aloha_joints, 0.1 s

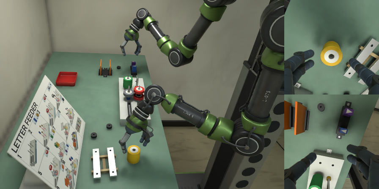R joints 56 16 101 39 -101 119, 406 -585 170, 0 0 -100, -95 -32 0, 62, tips 0 -40 145, 12 39 147, -12 39 147. L joints -28 -10 116 -33 -83 -125, 421 111 80, 0 0 -100, 86 50 0, 72, tips 0 45 146, 12 -44 147, -12 -44 147. Torso joints 681. Base. Camera 513 773 773, -13 -82 -55, -99 9 9
[-0.481, -0.168, 2.016, -0.583, -1.448, -2.178, 0.57, 0.000, 0.045, 0.146, 0.012, -0.044, 0.147, -0.012, -0.044, 0.147, 0.982, 0.285, 1.754, 0.686, -1.770, 2.073, 0.49, 0.000, -0.040, 0.145, 0.012, 0.039, 0.147, -0.012, 0.039, 0.147, 0.681, 0.000, 0.000, 0.000]

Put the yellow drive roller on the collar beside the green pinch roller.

[-0.480, -0.170, 2.018, -0.582, -1.447, -2.179, 0.57, 0.000, 0.045, 0.146, 0.012, -0.044, 0.147, -0.012, -0.044, 0.147, 1.025, 0.343, 1.691, 0.676, -1.745, 2.084, 0.50, 0.000, -0.041, 0.146, 0.012, 0.040, 0.147, -0.012, 0.040, 0.147, 0.681, 0.000, 0.000, 0.000]
